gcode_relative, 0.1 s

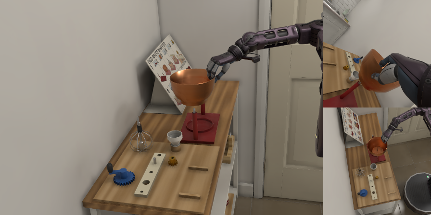R 501 -243 259, 36 32 -88, 53 71 47, 0, tips 15 37 103, 18 48 105, 1 42 104, -11 41 102, -23 45 91. Base. Camera 123 1002 806, 39 -80 -45, -91 -40 -9

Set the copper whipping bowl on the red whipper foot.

G91 G1 X2.9 Y-21.7 Z-2.1 A-0.3 B0.1 C-1.2 S0.0
M100 (thumb) -1.5 0.0 0.0
M100 (middle) 0.1 -0.2 -1.4
